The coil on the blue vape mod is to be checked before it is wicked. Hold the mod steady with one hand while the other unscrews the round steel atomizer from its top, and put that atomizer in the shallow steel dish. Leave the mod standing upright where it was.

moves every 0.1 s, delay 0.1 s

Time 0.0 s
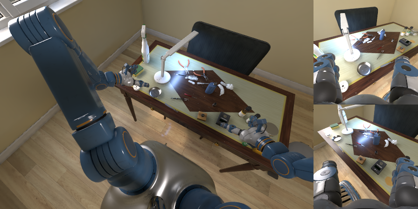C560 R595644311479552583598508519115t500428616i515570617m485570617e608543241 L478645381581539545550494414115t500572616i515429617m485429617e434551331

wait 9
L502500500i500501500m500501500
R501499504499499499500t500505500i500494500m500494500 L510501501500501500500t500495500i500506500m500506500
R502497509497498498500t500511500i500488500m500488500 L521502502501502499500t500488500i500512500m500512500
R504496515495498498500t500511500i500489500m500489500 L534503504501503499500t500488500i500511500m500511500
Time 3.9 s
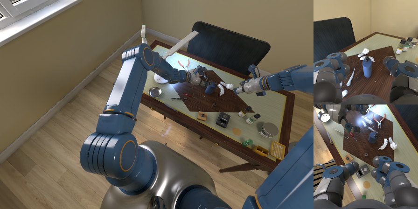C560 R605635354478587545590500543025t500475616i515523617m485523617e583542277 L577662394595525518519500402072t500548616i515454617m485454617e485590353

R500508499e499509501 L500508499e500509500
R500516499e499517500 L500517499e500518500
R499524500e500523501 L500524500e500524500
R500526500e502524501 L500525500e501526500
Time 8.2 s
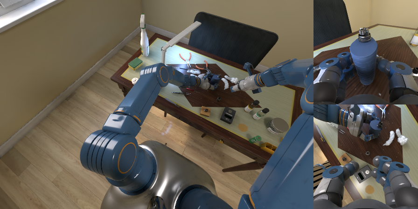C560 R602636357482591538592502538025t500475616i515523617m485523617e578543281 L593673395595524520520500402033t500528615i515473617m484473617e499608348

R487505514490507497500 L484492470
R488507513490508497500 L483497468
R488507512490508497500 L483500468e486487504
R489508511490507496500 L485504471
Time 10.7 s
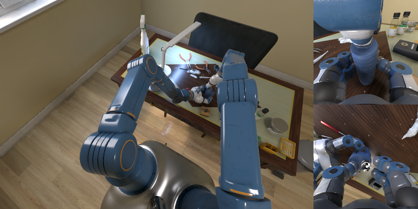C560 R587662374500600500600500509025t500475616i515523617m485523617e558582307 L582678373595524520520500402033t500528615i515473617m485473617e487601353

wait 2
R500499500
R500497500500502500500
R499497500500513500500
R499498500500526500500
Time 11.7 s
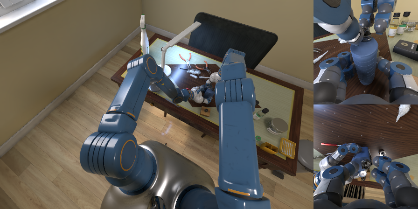C560 R587661374500600500590500456025t500475616i515523617m485523617e557582307 L582678373595524520520500402033t500528615i515473617m485473617e487601353

R500500499500550500500
R499500500500550500500
R500499500500550500500
R500499500500548500500
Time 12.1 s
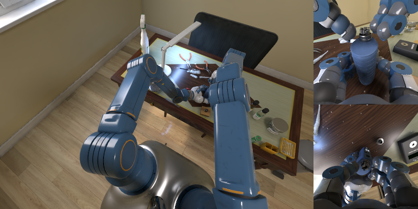C560 R587661374500600500535500406025t500475616i515523617m485523617e554583307 L582678373595524520520500402033t500528615i515473617m485473617e487601353

R500500499500540500500
R500500500500529500500
R500500500500515500500 L500501499
hold
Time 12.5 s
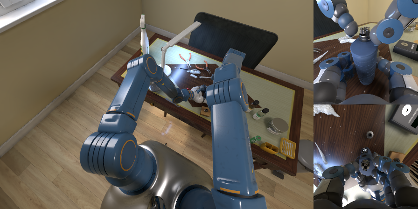C560 R587661374500600500476500403025t500475616i515523617m485523617e553584308 L582678373595524520520500402033t500528615i515473617m485473617e487601353

hold
R500499500500500500500
hold
Rt500502500i500498500m500498500
R500500500t500505500i500496500m500496500
Ri500495500m500495500
Rt500505500i500495500m500495500
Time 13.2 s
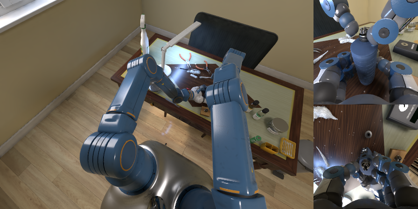C560 R587661374500600500472500404023t500477616i515522617m485522617e553584308 L582678373595524520520500402033t500528615i515473617m485473617e487601353

Rt500505500i500495500m500495500
Rt500505500i500495500m500495500
Rt500505500i500495500m500495500
Rt500499500i500493503m500493503
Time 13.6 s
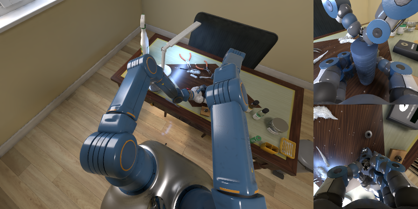C560 R587661374500600500472500404012t500482616i515517618m485517618e553584308 L582678373595524520520500402033t500528615i516473617m485473617e487601353

R500501499500498500500i500493502m500493502
R499501499500487500500i500492500m500492500
R499501500500474500500t500502499i500494498m500495498
R500500500500461500500t500505498i500497498m500498499
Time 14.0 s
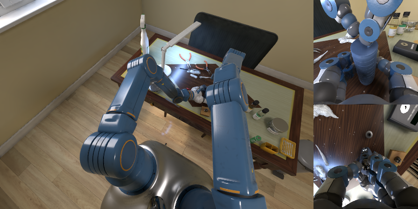C560 R587661374500600500480500402008t500481616i515512621m485511620e553584308 L582678373595524520520500402033t500528615i516473617m485473617e488601353

R500500500500452500500i499497497m500499498
R499500500500448500500e502500500
R500500500500447500500i498496497m502500499
R500500499500447500500t500504499i499498499m502500500
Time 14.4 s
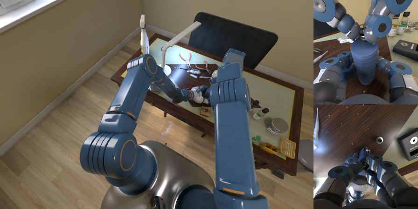C560 R587661374500600500546500411003t500484616i516510619m483508618e555583307 L582678373595524520520500402033t500528615i516473617m485473617e487601353

R501500499500448500500t500504498
R501500499500448500500
R501500500500448500500i499497499
R501500500500448500500
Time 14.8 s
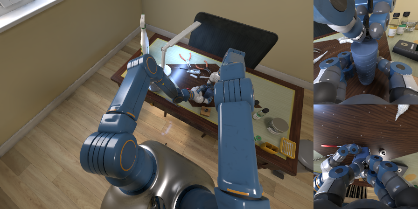C560 R587661374500600500595500470001t500485615i517509619m483507618e557582307 L582678373595524520520500402033t500528615i516473617m485473617e488601353

R501500500500448500500
R501501500501447500500
R501500500501447500500
R501500500500448500500
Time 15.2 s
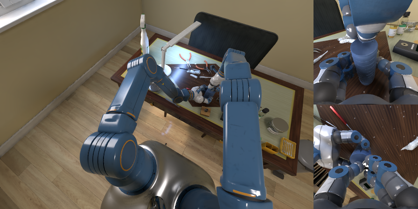C560 R587661374500600500588500547000t500485615i517507618m483506618e560580306 L582678373595524520520500402033t500528615i515473617m485473617e488601353

R501501501500448500500e503502500
R500500501500448500500
R499500501500447500500
R500500501501447500500
